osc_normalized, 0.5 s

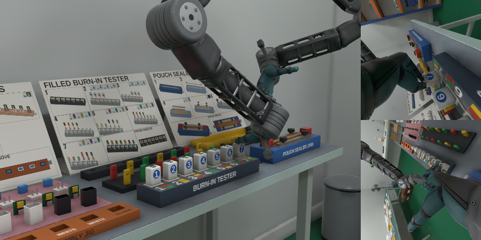R -13 -20 256, -84 54 2, 38 62 -68, 96, tips 15 -12 123, 21 106 124, 4 106 125, -13 107 122. L 67 87 94, 90 -22 -39, 26 96 6, 0, tips 15 -36 124, 16 -55 125, 6 -43 74, -10 -40 66. Base. Camera -470 1259 391, 53 -83 -18, -84 -54 0

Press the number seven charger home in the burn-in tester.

[0.000, 0.000, 0.000, 0.000, 0.000, 0.000, -1.00, 0.000, 0.000, 0.000, 0.000, 0.000, 0.000, 0.000, 0.000, 0.000, 0.000, 0.000, 0.000, 0.014, -0.026, 0.077, 0.000, 0.000, 0.000, 1.00, 0.000, 0.000, 0.000, 0.005, -0.015, 0.003, 0.000, 0.000, 0.000, 0.000, 0.000, 0.000, 0.000, 0.000, 0.000]
